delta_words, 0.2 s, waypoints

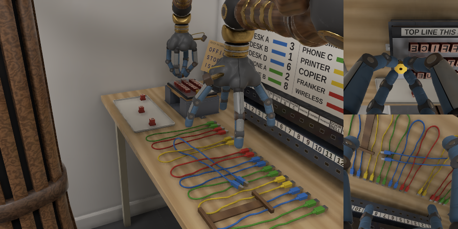R 156 371 764, 0 100 0, -2 0 100, 195, tips 0 -110 179, 110 0 179, 0 110 179, -110 0 179. L 42 418 1347, 1 100 0, 93 -1 -36, 23, tips 0 20 178, 21 0 178, 0 -22 178, -22 0 178. Camera 550, 0 42 91, 100 0 0

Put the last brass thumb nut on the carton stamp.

R right 0t500500500i500500500m500500500r500500500 L down 4 away 1 close 15t500498499i499500500m499503499r503500499
